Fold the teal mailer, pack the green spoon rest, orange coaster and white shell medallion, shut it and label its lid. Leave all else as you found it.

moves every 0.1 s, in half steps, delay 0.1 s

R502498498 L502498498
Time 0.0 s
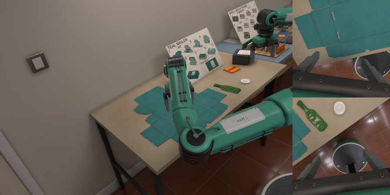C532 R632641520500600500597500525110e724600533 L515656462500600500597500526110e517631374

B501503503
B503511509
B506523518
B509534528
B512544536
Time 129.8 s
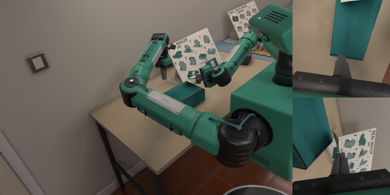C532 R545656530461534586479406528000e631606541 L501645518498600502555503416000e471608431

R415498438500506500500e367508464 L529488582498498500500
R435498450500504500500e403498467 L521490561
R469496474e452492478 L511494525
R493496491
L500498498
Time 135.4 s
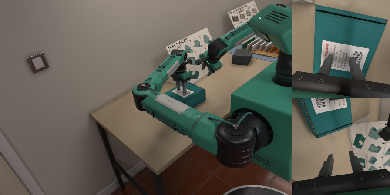C532 R561651530486583555452446569040e652591536 L523672523499600501556501417042e479622441

L500496496502500500540
L500498498502500500531
hold
hold
hold
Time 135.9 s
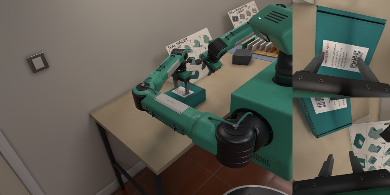C532 R561651530486582555452446569040e652591536 L523671523499600502556502417086e479622440

L500500496
L498514496
L498526498
L498522498
L498518498
L498494498e502490502
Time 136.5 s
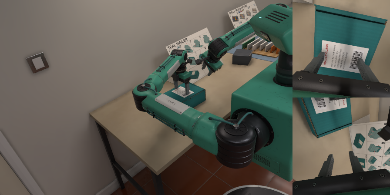C532 R561651530486582555452446569040e652590536 L523672523500600501556501417085e479623441

L495468495e498474498
L480442478
R501496494500500500500 L461432457
L442438443
L433444436
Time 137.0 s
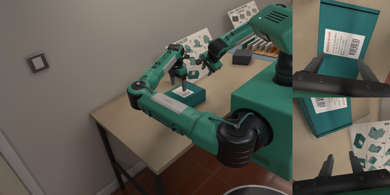C532 R561651530486583555452446569040e652591536 L517661517499600502556502417086e475617436

L431446432e449476438
L437450436e455478438
L462468459e474488463
L486490482
hold
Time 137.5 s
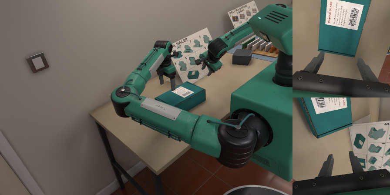C532 R560651530486583555452446569040e653591536 L503650503499600502556503417086e462611421

L502500500
hold
hold
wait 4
R500496496
hold
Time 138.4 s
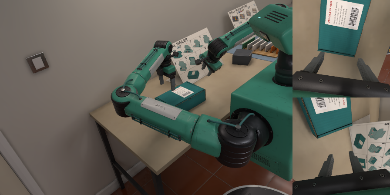C532 R560651530486583555452446570040e652591536 L503650503499600502556502417086e462611420

R500498498
hold
hold
hold
hold
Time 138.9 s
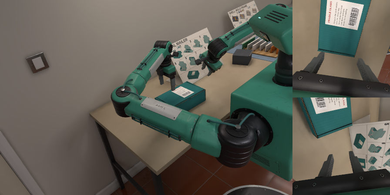C532 R560651530486583555452446569040e652590536 L503650503499600502556502417086e462611421

hold
hold
hold
hold
hold
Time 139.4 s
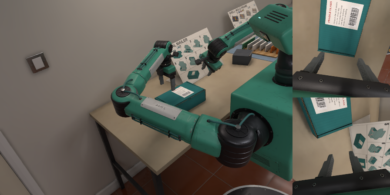C532 R560651530486583555452446569040e652590536 L503650503499600502556502417086e462611421

done
